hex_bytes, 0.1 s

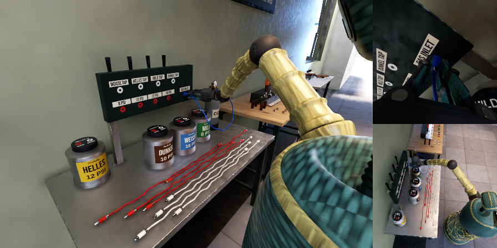R 35 309 1254, -90 7 44, 17 97 19, 20. Base. Camera 638, 0 39 92, 100 0 0

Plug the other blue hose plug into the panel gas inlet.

800800800800800800D35800800800
